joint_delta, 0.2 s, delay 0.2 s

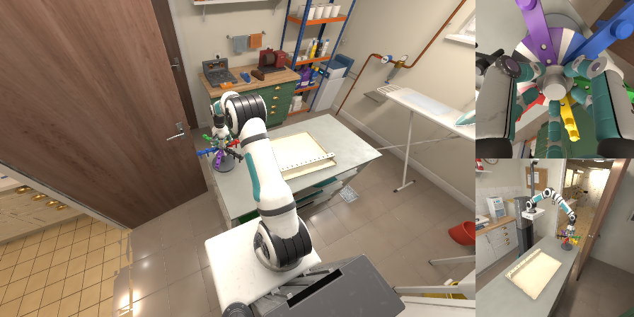R joints 2 49 77 0 54 7, 704 -25 206, 0 0 -100, 99 -16 0, 49, tips 0 -32 147, 31 -10 146, 19 26 146, -19 26 147, -31 -9 147. Torso joints 842. Base. Camera 14 157 933, 58 -25 -78, -39 -92 0

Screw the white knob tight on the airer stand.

R500494498500507500511t500494499i505498500m503505500r496505500l495497500 B500500500
